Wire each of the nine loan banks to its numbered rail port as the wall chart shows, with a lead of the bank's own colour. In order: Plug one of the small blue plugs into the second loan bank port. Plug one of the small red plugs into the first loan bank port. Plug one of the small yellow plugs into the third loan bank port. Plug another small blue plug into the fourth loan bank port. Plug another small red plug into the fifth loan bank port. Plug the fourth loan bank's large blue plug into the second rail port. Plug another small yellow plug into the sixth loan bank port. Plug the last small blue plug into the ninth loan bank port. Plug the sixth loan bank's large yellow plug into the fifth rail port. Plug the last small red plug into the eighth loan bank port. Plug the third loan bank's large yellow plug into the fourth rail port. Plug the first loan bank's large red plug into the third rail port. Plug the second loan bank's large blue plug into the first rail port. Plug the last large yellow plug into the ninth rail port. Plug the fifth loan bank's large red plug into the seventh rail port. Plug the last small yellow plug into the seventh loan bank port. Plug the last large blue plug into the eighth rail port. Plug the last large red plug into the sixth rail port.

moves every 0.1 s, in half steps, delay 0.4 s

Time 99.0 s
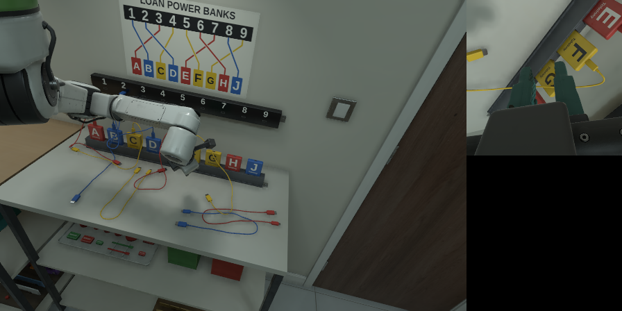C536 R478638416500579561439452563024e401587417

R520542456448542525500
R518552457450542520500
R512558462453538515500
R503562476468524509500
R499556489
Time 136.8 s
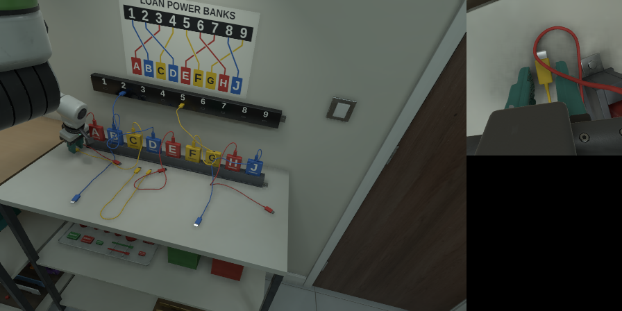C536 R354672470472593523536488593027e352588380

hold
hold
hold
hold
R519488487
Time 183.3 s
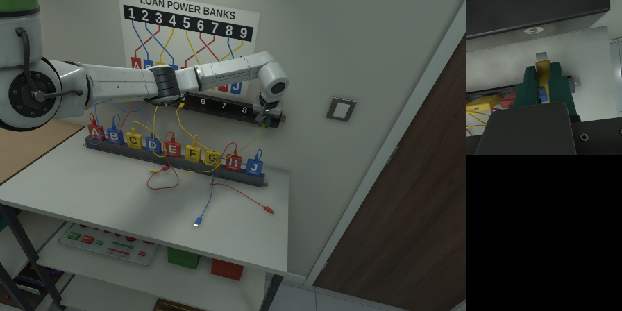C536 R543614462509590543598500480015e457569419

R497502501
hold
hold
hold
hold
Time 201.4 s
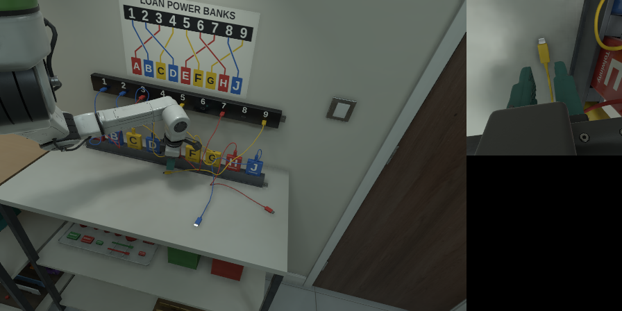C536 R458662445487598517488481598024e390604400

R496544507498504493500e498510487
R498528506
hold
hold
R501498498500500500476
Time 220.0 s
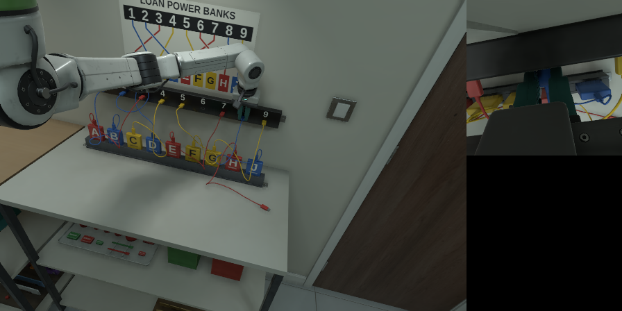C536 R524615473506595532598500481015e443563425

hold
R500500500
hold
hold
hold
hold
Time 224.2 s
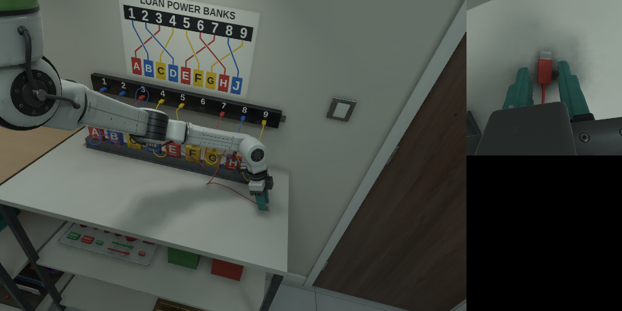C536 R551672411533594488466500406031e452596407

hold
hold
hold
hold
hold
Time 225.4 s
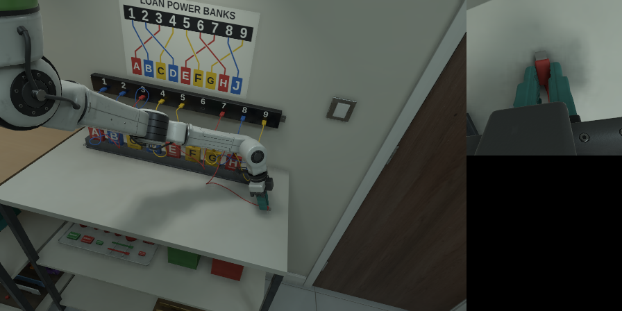C536 R551672411534593488467500406015e452597407

R438406478498470508500e440468536
R421414484498464508500e430476530
R407426489497460510500e423482524
R399434495497458510500e421484519
R398440503499456510500e422484513
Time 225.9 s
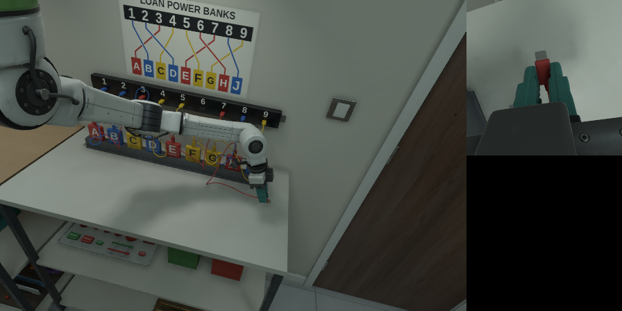C536 R546657408532594491474499403015e445591413

R400444510499452508500e424486509
R403446522500450506500e427484506
R406448533500450506500
R413450544501450504500
R419454552501450504500
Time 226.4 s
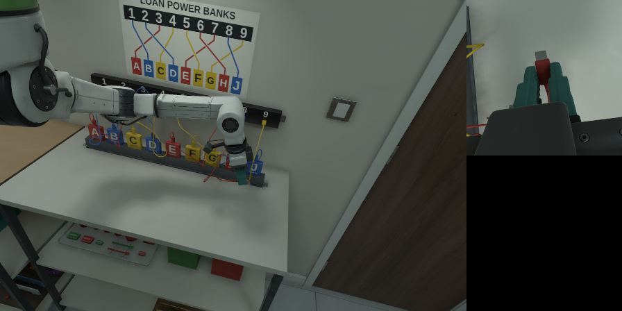C536 R523638406528596501510498401015e425587419

R421458559503450503500
R425460564504450501500e445480495
R430462570504452499500e447480494
R434464578504454499500e454480494
R443472587507454498500e466482495
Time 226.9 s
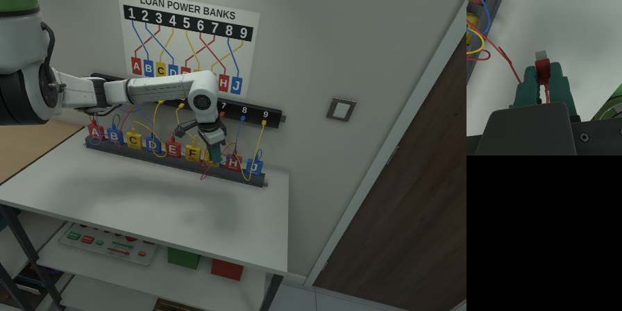C536 R499624416521597512553500415015e406583420

R455480595507456498500e477484499
R473488605508458496500e496486505
R488496612508460496500e512488510
R499502615508464496500e527486515
R507504611506470495500
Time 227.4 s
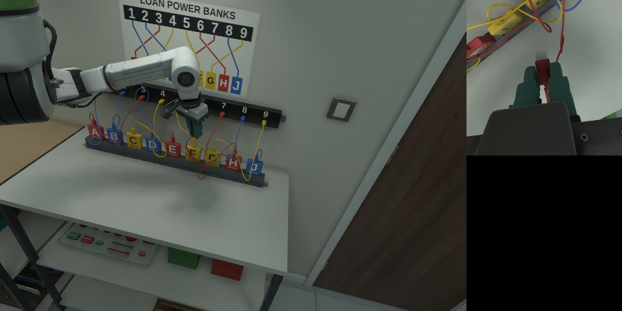C536 R481615436513596524584502446015e393578418

R510502593506482495500
R512500569
R507498538
hold
hold
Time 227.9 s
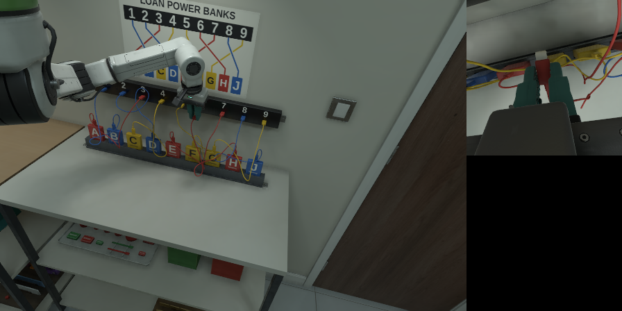C536 R479614465507595532597501478015e397575421

R501500498500500500500
hold
hold
R508500509502500501500
R511500518
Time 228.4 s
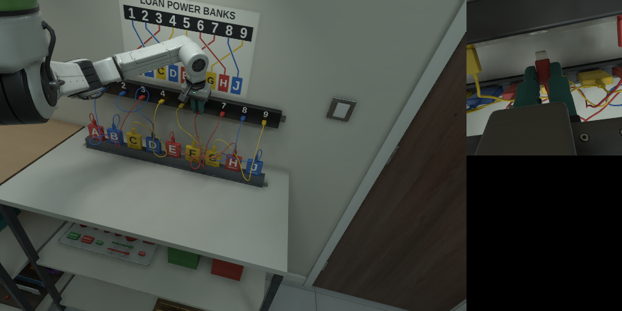C536 R480615474507594534598500480015e401573422

R511500518
R504500514
R503500511
R503498511
R503500516
R504500520
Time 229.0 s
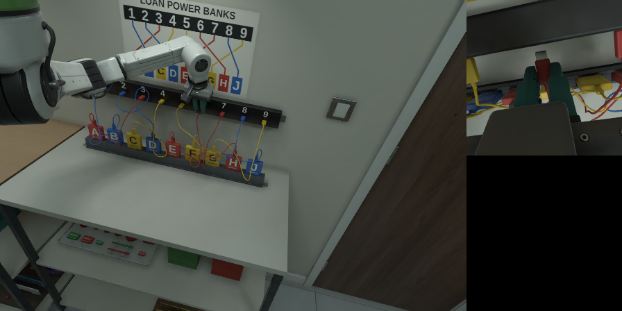C536 R482615477506594534598500481015e404573423

R504500522
R505500525
hold
R503500518507500498500
hold
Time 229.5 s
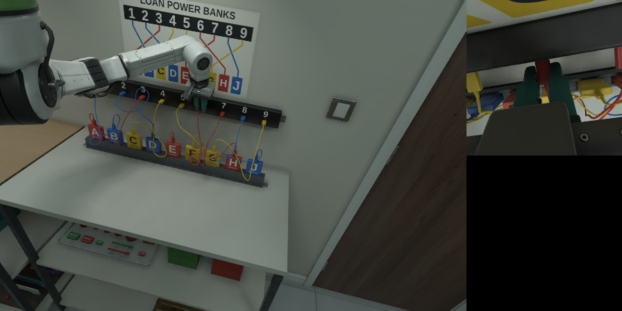C536 R482615480506594533598501481015e406572424

hold
R501500509e492496499
R499500502507500498512
R500500500
hold
hold
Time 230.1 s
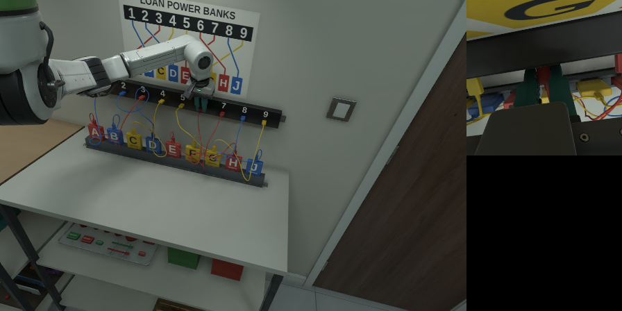C536 R482615481506595532598501481015e407572424

hold
hold
hold
hold
R498476487
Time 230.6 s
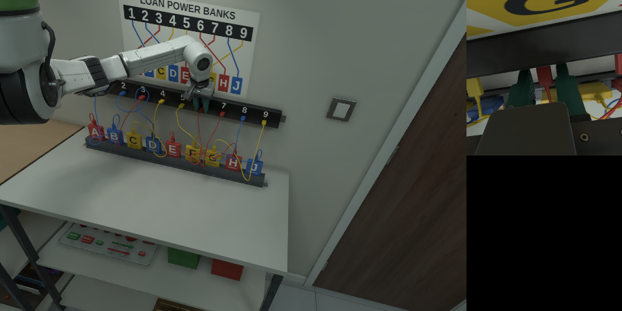C536 R482615481506594535598500481027e405571424

R494454467500502500500
R488450431500504500500
R483466400500508500500e454502487
R481486381500516500500e443512480
R481502374499524502500
R488512371497530501500
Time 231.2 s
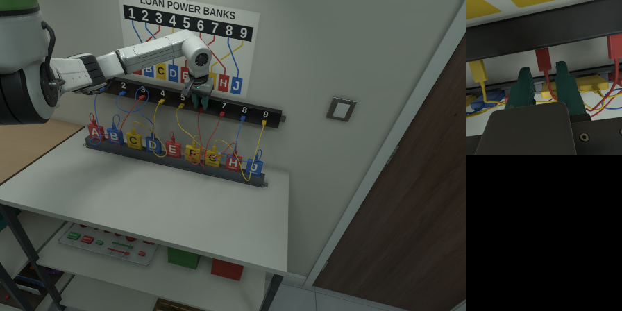C536 R481609476507593535598500480027e403570424

R499514370497532501500
R511516371498534499500e486522485
R521518373498536499500e494490500
R529518375497536501500e512484510
R535518375497536501500e532500512
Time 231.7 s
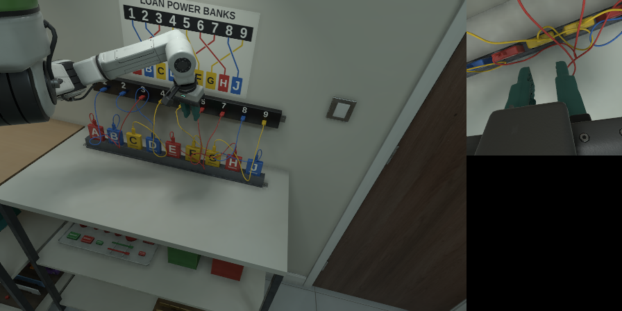C536 R477607445513593533592500462027e391574419

R539520376498536499500e549516509
R540520379500534500500e561520513
R540518380500532500500e574494524
R539516384500528500500e586484527
R530512405498520499500e581494517
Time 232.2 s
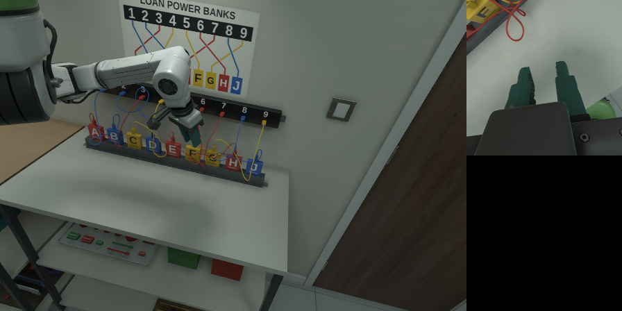C536 R483611411523593527576500434027e392576419

R523510428498514499500e568494511
R513506460e541490509
R504502487500504500500
hold
hold
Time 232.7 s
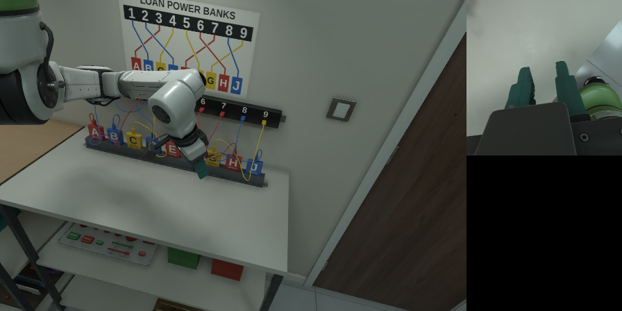C536 R492616383529593521558500418027e411576423

hold
hold
hold
hold
hold
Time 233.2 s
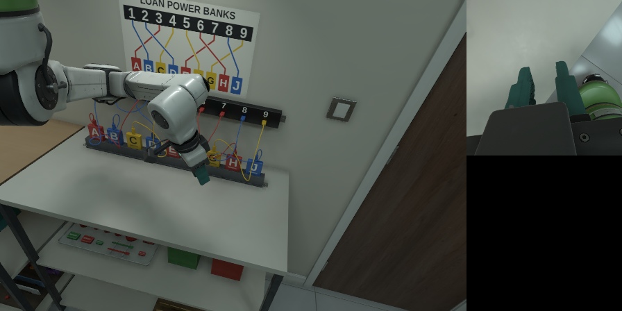C536 R493616380530593520555500417027e416574424

hold
hold
hold
hold
hold
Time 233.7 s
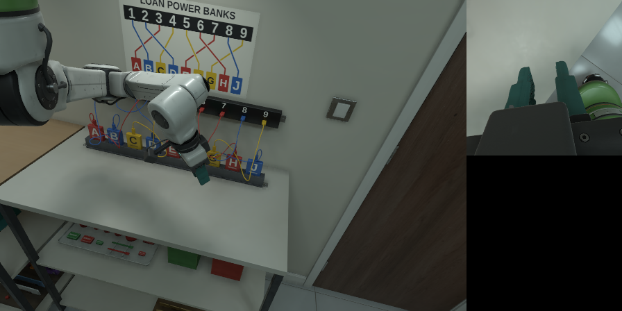C536 R493616380530593520555500417027e416574424

done
